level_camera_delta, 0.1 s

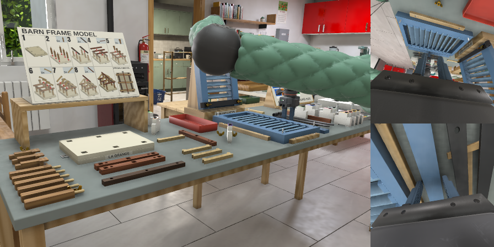R 534 341 1581, 0 100 1, 80 0 61, 50. L 203 84 1314, 47 81 35, -60 0 80, 27. Base. Camera 364, 1 23 97, 100 -3 0

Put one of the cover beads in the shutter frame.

R500500500500500500460 L500500500500500500500 B500500500
